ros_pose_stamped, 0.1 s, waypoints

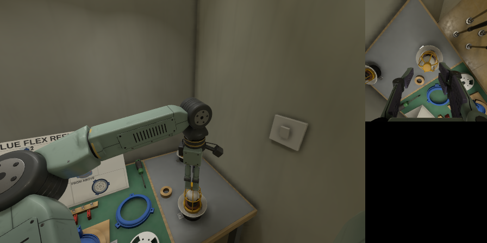R 510 -316 173, 7 -8 -99, -63 77 -11, 58. Base. Camera 230 -56 534, 74 -56 -37, -60 -80 0
pose: {position: {x: 0.5102, y: -0.3155, z: 0.1735}, orientation: {x: -0.336, y: 0.940, z: -0.050, w: 0.021}}
gripper: {position: 0.0582}
base: {forward: 0.0000, left: 0.0000, turn_left: 0.000}

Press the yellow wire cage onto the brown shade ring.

pose: {position: {x: 0.5032, y: -0.3073, z: 0.1914}, orientation: {x: -0.458, y: 0.879, z: -0.129, w: 0.030}}
gripper: {position: 0.0680}
base: {forward: 0.0003, left: -0.0005, turn_left: 0.000}
